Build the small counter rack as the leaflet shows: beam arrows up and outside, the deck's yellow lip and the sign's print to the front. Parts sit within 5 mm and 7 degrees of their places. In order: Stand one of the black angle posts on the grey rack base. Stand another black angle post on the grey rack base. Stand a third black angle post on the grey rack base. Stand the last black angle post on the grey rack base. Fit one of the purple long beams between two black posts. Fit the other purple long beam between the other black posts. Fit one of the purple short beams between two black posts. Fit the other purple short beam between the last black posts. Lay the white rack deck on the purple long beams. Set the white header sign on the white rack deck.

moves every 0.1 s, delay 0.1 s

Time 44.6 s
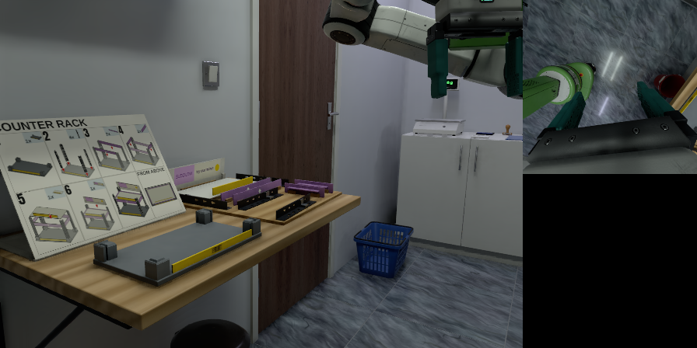C511 R572500396503599484400502499094e545459482

hold
B501500499
B505502498
B510504496
B514505493
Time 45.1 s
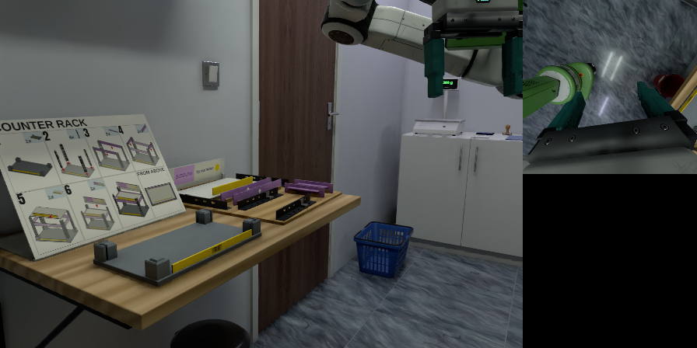C511 R570500397502599484400502500094e543459483

B518506490
B522508488
B527509487
B530510485
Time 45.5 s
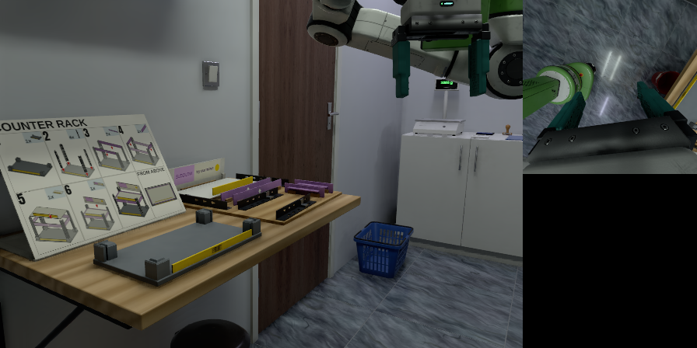C511 R560500403502599484400502503094e538459489

B533511483
B536512482
B538513481
B539513480
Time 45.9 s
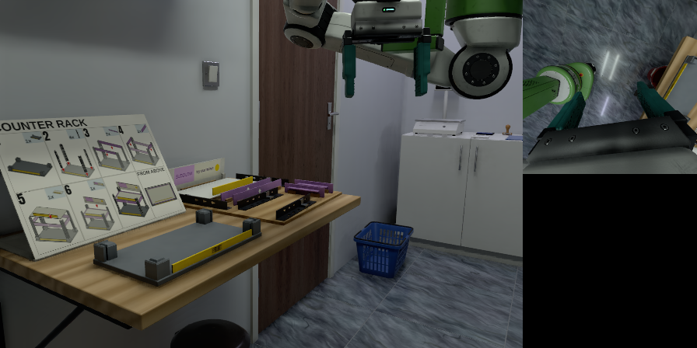C511 R543500414501599484400502508094e526459500

B540514480
B541514479
B541514479
B540513480
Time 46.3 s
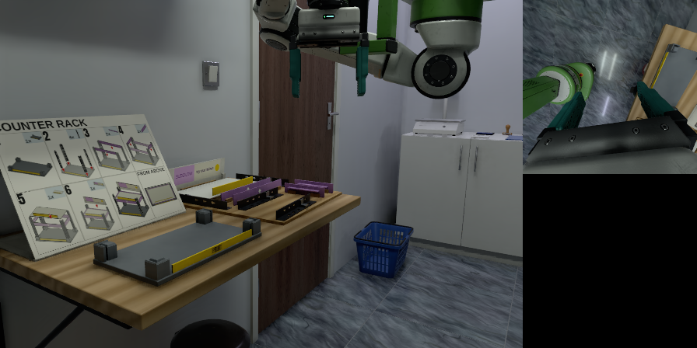C511 R522500429500599484401503515094e509459519

B539513481
B537513482
B534512483
B532510484
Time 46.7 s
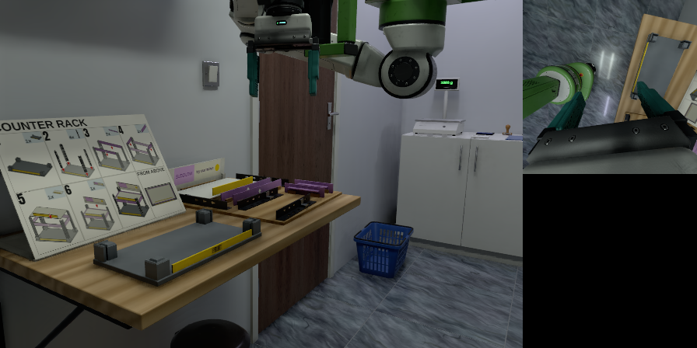C511 R507500441499599484402503520094e500459530

B529509485
B524509487
B520507490
B516505492
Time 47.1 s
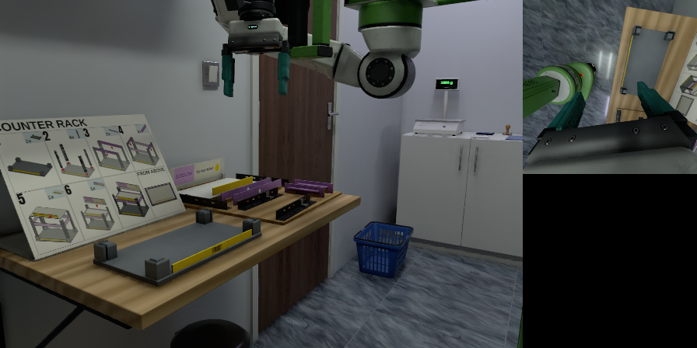C511 R494500453498599484403503525094e491459543

B512504494
B507503497
hold
hold
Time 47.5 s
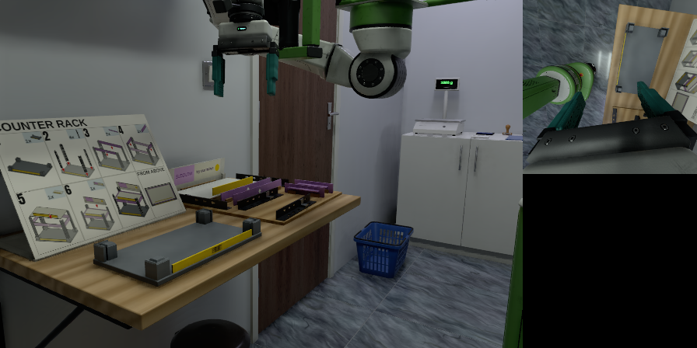C511 R491500456498599484403503526094e488459547

hold
R500500500
R500498500
R500494500e500494500
R500488500e500488500
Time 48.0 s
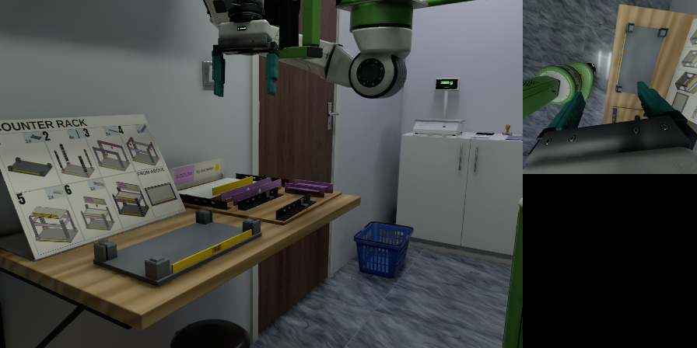C511 R491500456498599484403503526094e488459547

R501484500e500483500
R501480500e500480500
R500475500e500477500
R500472500e501475499
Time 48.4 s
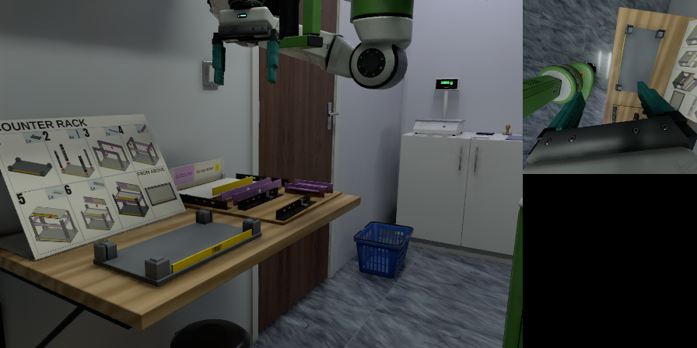C511 R491492456498599484403503526094e488450546

R500476500e501477500
R500479500e500480500
R500479500e500480500
R500480500e500480500
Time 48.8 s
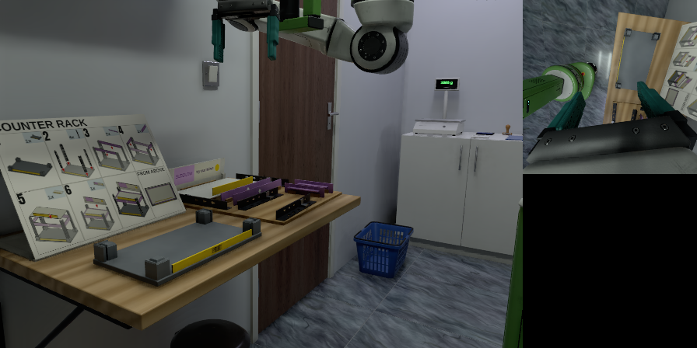C511 R491482456498599484403503526094e489443546

R500481500e500481500
R500482500e499482500
R501480500e499480500
R501477500e500477500
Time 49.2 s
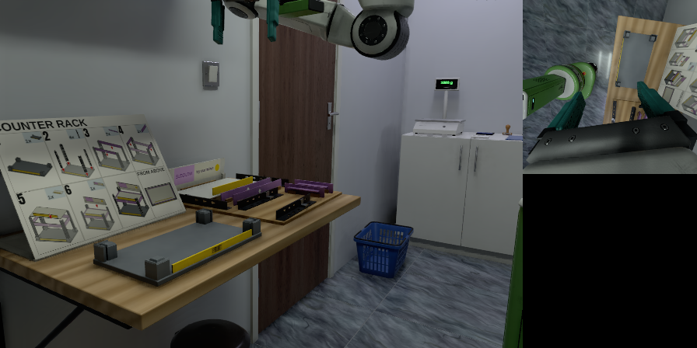C511 R491473456498599484403503526094e489432546

R500478500e500478500
R500479500e500479500
R500479500e500479500
R500477500e500478500
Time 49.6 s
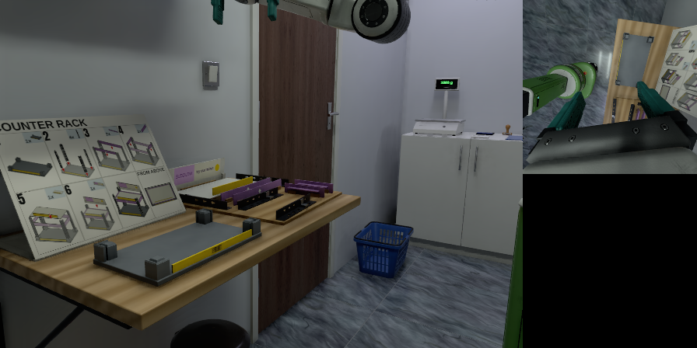C511 R491465456498599484403503526094e489425546

R500477500e500478500
R500479500e500478500
R501478500e500478500
R501478500e500478500
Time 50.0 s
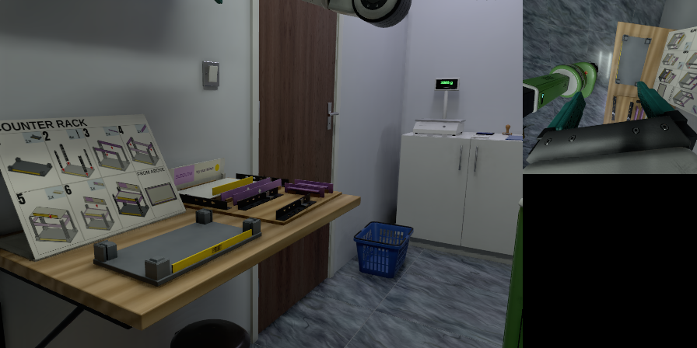C511 R491454456498599484403503526094e489413546

R500480500e500479500
R500484500e499481500
R500488500e499487500
Re500493500
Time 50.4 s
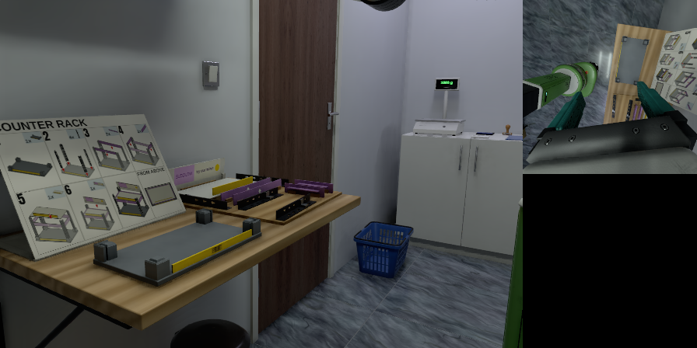C511 R491446456498599484403502526094e488405547

hold
hold
hold
hold
R499507501500500500460
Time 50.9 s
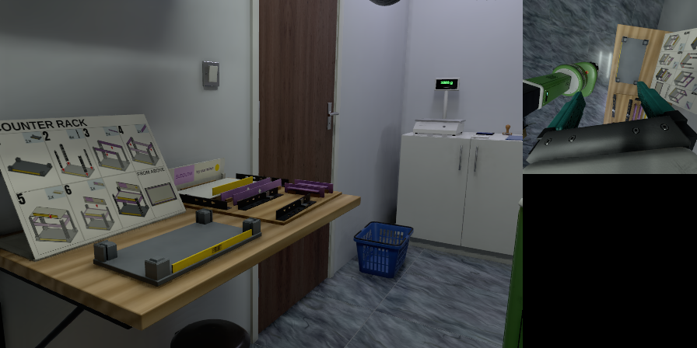C511 R491446456498599484403503526094e488405547

R498518503500500500460
R496532506500500500460
R495542508500500500460
R494549509500500500460
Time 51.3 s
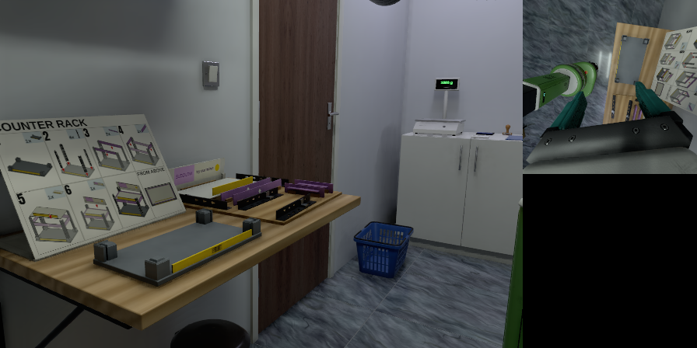C511 R490453458498599484403503526083e488409549

R494552511499500500460
R494550518496501501460
R494546526492502503460
R496542534488503504500
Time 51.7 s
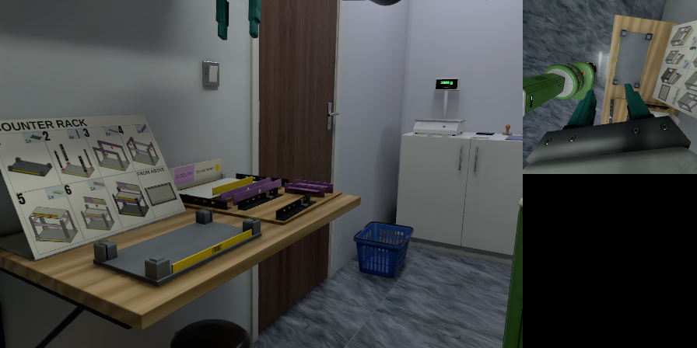C511 R487477464497598480404503527043e492427561

R498539539485504505500
R501536543484505506500
R504535544484505506500
R507534544485505505500
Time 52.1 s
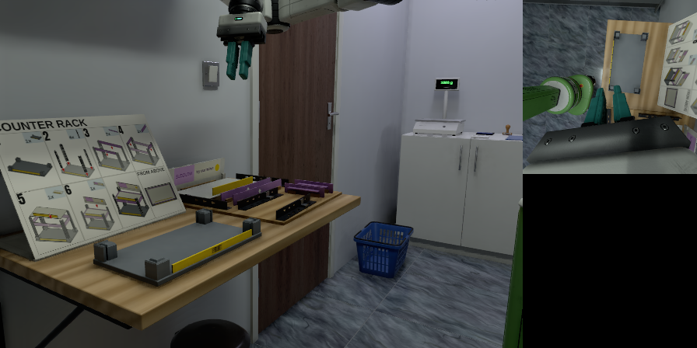C511 R487494481488591460405502532016e522450587

R511535544487505505500
R515536542488505505500
R518537541490505505500
R522538539492504504500
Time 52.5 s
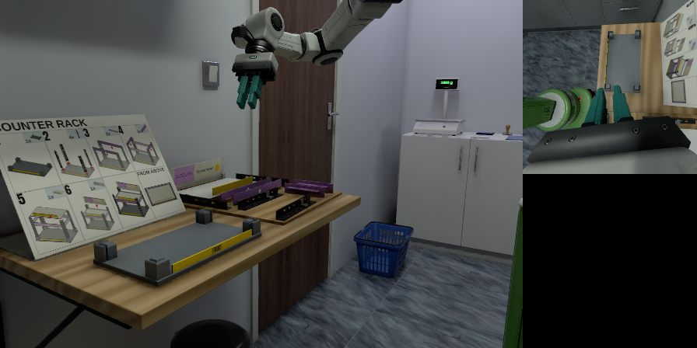C511 R492510500478580444408502539016e565467594

R525539536493504503500e583520485
R527540534494504503500e574516479
R528542531496504503500e564513476
R530543529497503502500e554510475
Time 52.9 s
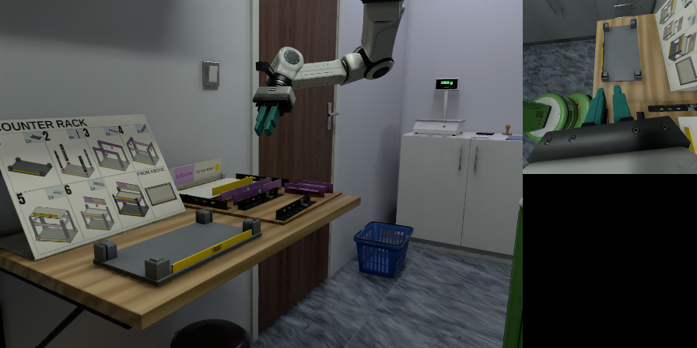C511 R503527515470572438410501544016e597474586

R530544527498502501500e546511473
R530547524499502501500
R528548520500502500500
R521545513
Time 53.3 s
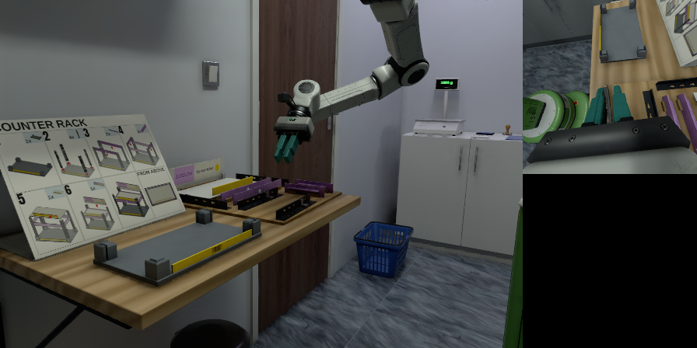C511 R516547525466570437412500548016e614479574

R514539507501501499500
R507528501
R502516499
R500507498501500500500
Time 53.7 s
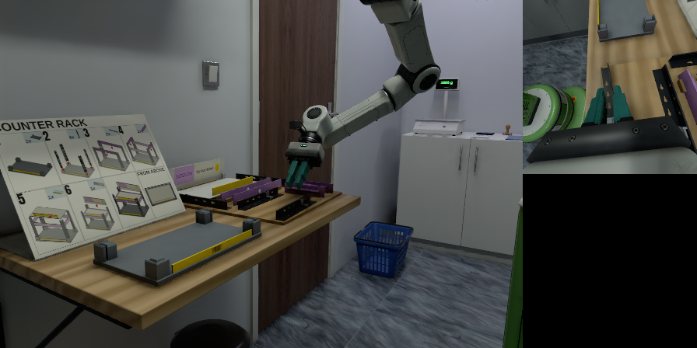C511 R521561528465570438413501549016e615483570

hold
hold
R500500501
hold
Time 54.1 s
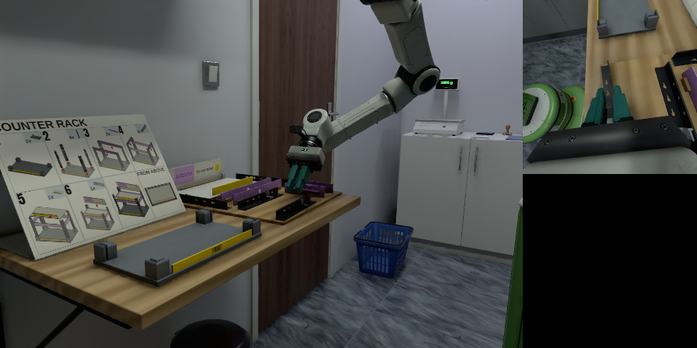C511 R521563528465571438413500549016e615484570

hold
hold
R497505496
R494510492
R493512490500499500500e492512495
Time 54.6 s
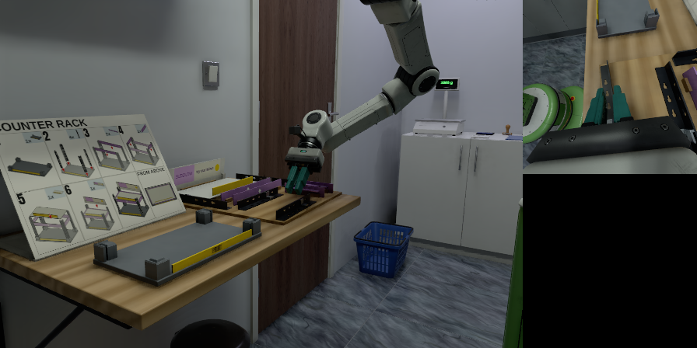C511 R520565526465571438413500549016e613486570

R494512490
R494512490
R495511490
R496509492
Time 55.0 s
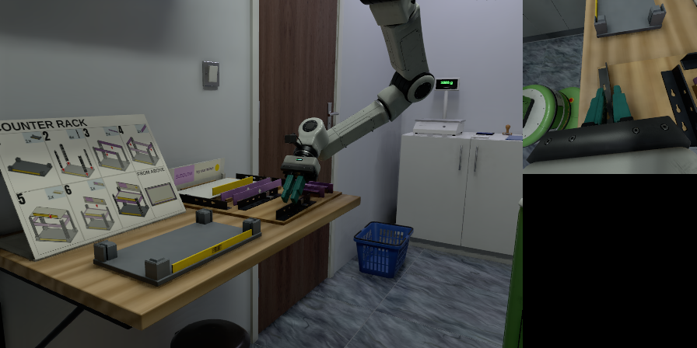C511 R517569522466571438412500548016e611490568

R496507493
hold
hold
hold
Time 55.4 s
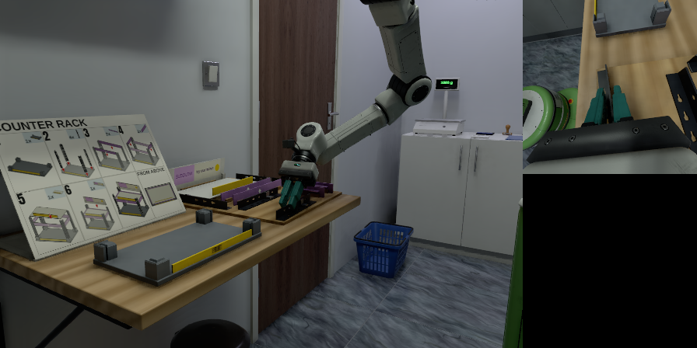C511 R516572520466571438412500548016e608492567

R500500500501500500484
hold
R500500500500500500500
hold
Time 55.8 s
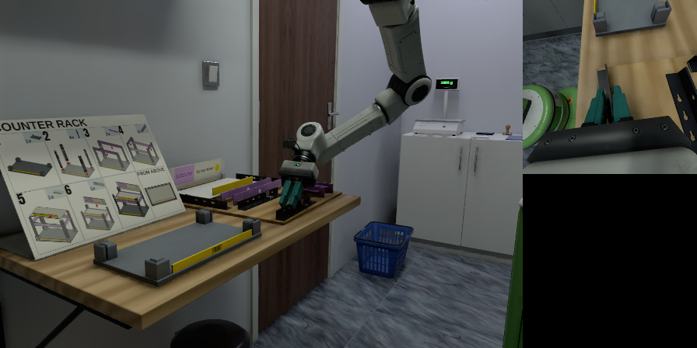C511 R516572520466571438412500548016e608492567

hold
hold
hold
hold
R500491500
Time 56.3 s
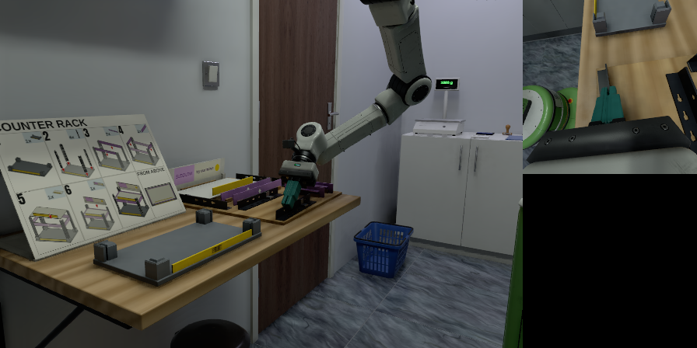C511 R516572520466571438412500548002e608492567

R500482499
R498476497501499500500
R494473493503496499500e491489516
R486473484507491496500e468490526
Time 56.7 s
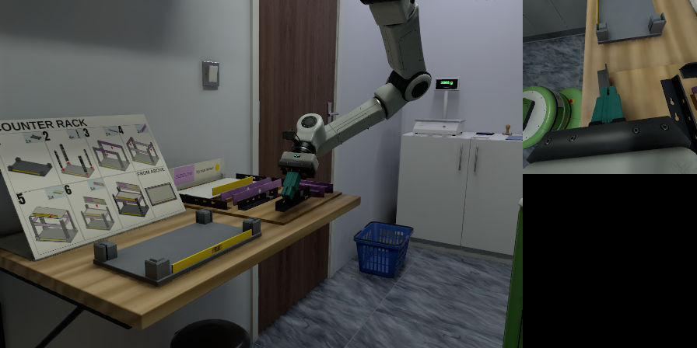C511 R515565519467572439412500547002e609489570

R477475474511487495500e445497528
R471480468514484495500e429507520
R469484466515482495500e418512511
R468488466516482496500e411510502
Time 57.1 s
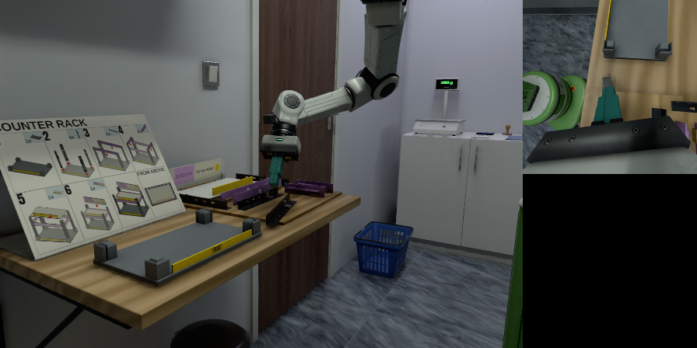C511 R505555508484583447404500528000e589488580

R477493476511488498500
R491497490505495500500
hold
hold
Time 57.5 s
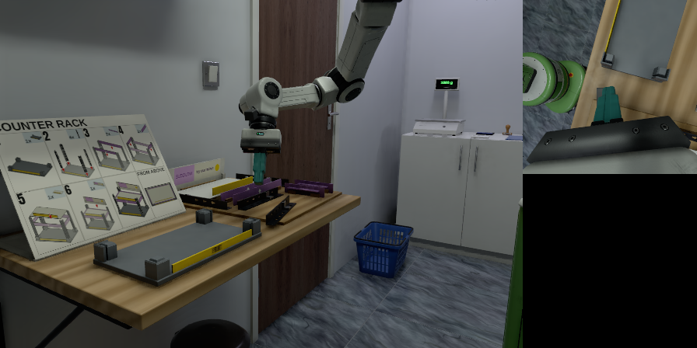C511 R498552500493590457401499514000e563490580

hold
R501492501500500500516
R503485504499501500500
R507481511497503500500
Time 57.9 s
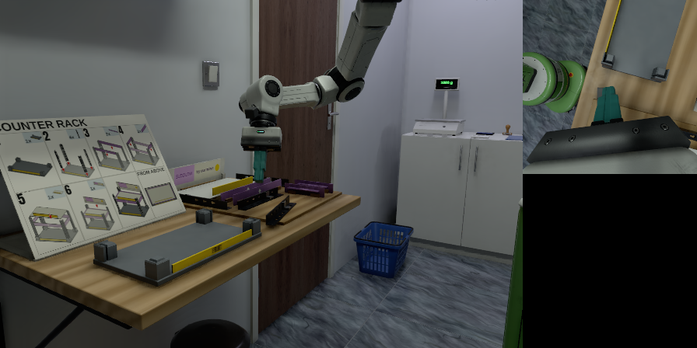C511 R498550501493590456401499514000e563490581

R511482517494505501500
R514492520492507502500
R516504521491507502500e550496498
R516517523492506501500e547501492
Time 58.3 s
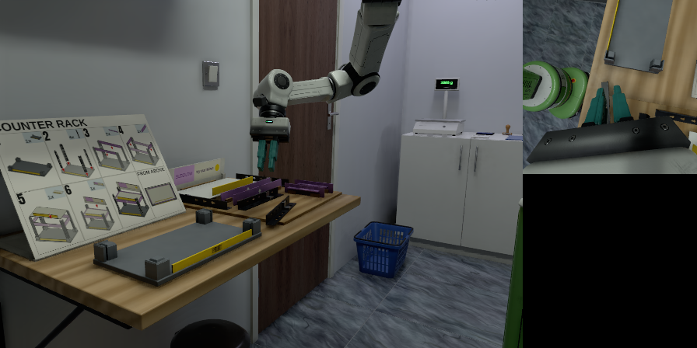C511 R503545508488585449403499522016e575485584

R515527523494506501500e540503489
R510531516496505501500e526506488
R506530508497503501500e514509488
R502523501e505509491
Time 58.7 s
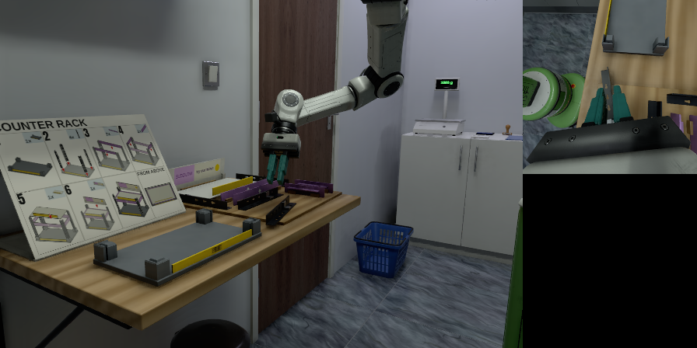C511 R508556516482581444405500530016e592487580

R501514499e500507495
R500506499500500500500
hold
hold
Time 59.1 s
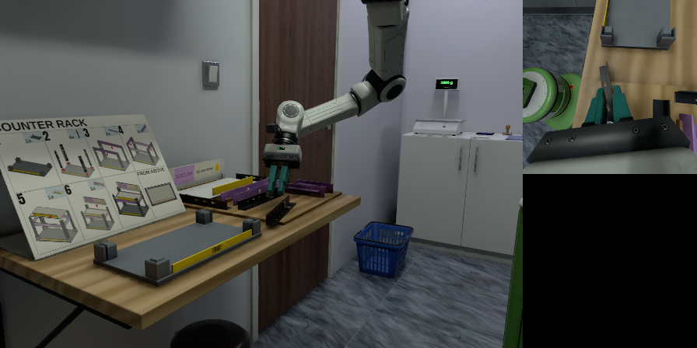C511 R509562516481580443405500530016e593490577

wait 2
R498506495
R497512490
R497515487
R497515488500501500500
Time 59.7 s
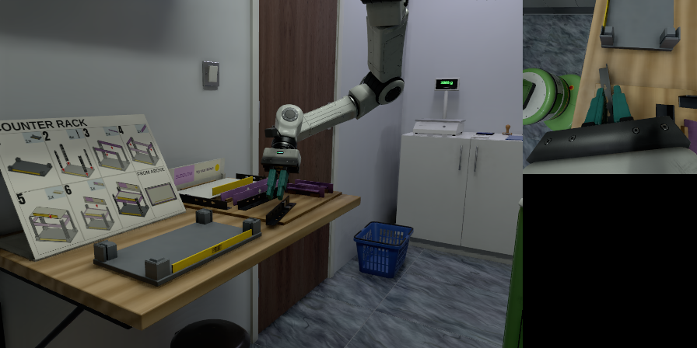C511 R508566512482580443405500530016e591492575

R497514489
R497513490
R498511492
R498509494e497507493
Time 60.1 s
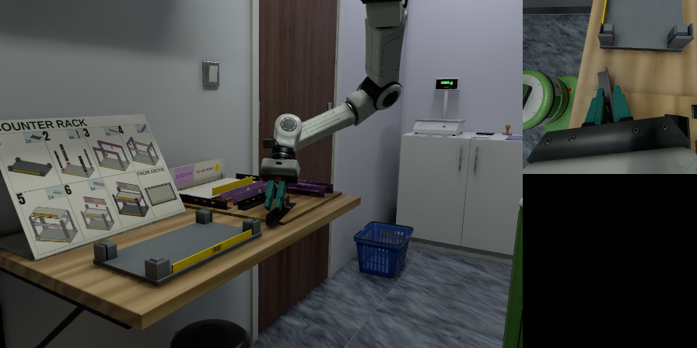C511 R506571508481580443405500531016e589495573

R499505497
hold
hold
R500499500500500500484
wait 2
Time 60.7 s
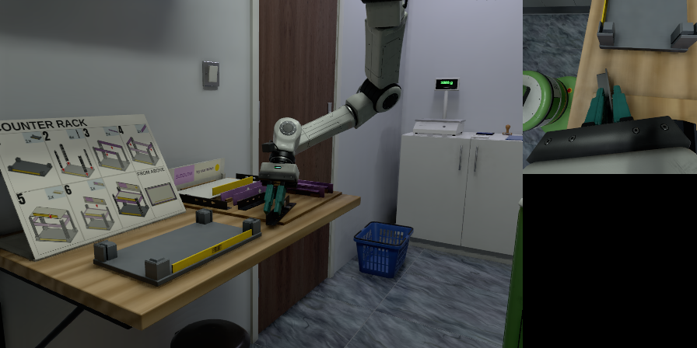C511 R506573507481580443405500531016e588497572

hold
hold
hold
hold
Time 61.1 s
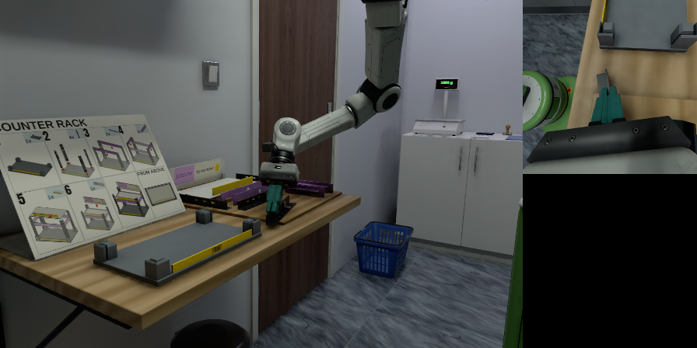C511 R506573507481580443405500531003e588497572

hold
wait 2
R500492500
R500484500
R499478499501499499500
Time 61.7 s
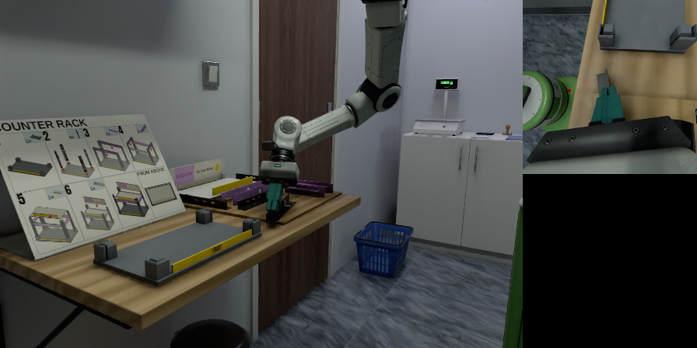C511 R506571507481580442405500531002e588497572

R496476497502497499500e492494508
R489474493506493499500e475496510
R481474487509488498500e453498511
R474476481513484497500e435503504
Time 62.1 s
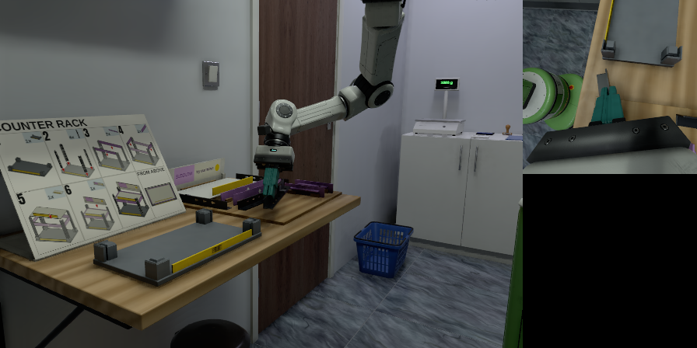C511 R503561505486583446403500524002e584494576

R469478479515482498500e424503496
R466481477517481499500e416498490
R465484476518480500500
R464487474518481502500
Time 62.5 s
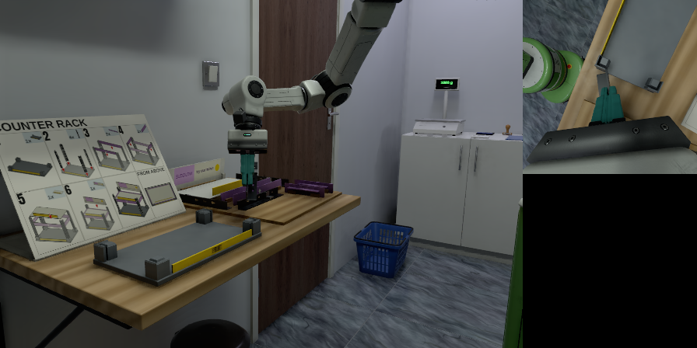C511 R489552496502593464400501497002e552494576

R462489472519481504500
R461492470520481505500
R459494466520481507500e427477449
R458497464520482509500e436478441
